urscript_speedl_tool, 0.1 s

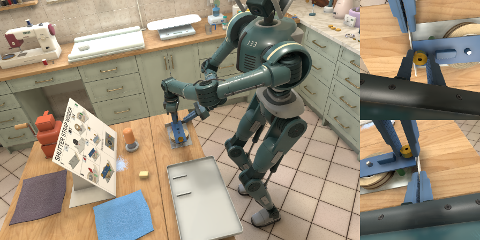R -76 857 1106, -88 45 -16, -18 0 98, 3. L -129 832 1082, 0 100 0, -14 0 -99, 25. Base. Camera 880, -8 61 79, 99 13 0

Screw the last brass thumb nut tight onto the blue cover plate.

speedl(in_tool([0.000, 0.000, 0.000, 0.00, 0.00, 0.00]), a=5) # right
rq_move(255) # right
speedl(in_tool([0.000, 0.000, 0.000, 0.02, 0.04, 2.05]), a=5) # left
rq_move(221) # left
set_base([0.000, 0.000, 0.00])
